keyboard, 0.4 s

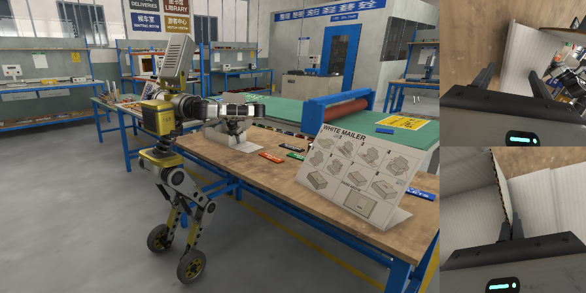R 116 558 1590, 29 92 26, 65 0 -76, 3. L -82 484 1811, 45 75 -49, 49 -67 -56, 72. Base. Camera 576, 0 35 94, 100 1 0

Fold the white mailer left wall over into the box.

R> x3 L> d25 f9 s28 i6 j5 x5
